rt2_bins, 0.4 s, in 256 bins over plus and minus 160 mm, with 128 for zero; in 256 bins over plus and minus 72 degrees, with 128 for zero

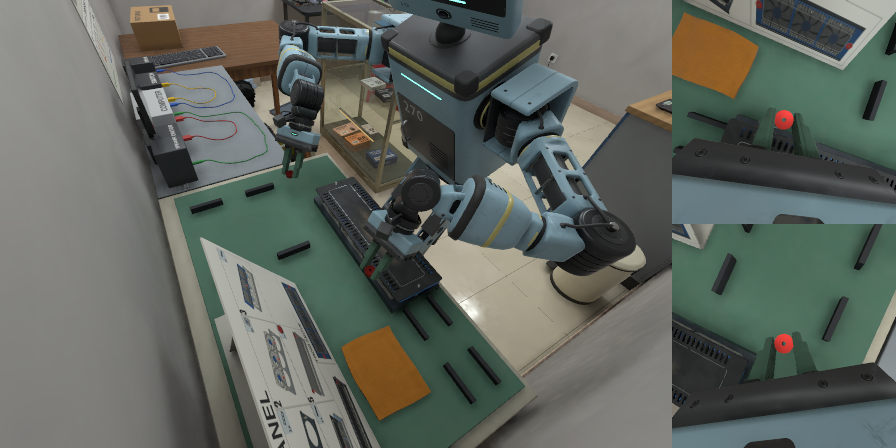R 541 -41 956, 41 30 -86, 59 -81 0, 24. L 515 340 955, 44 7 -89, 15 -99 0, 24. Base. Camera 788 614 1515, -36 -56 -75, -87 48 5

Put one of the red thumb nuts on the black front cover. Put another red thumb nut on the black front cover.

0 70 166 127 128 127 107 255 86 171 125 128 128 135 252 128 128 128
